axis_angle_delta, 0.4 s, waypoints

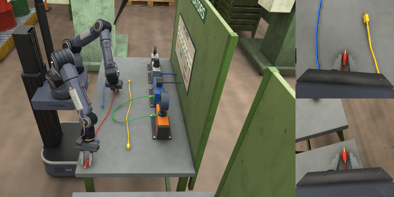R 284 -671 15, -8 -42 -91, -98 18 0, 29. L 393 -55 16, 8 41 -91, 98 -19 0, 19. Base. Camera 516 -1434 1027, 6 79 -62, 100 -4 5

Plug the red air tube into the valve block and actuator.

right position: -0.1 0.0 -0.1; rotation: -0.39 -0.82 0.41 0.1; gripper: 0.0
left position: -0.1 0.0 0.0; rotation: 0.26 0.97 -0.04 0.4; gripper: 0.0
base: 0.0 0.0 0.0
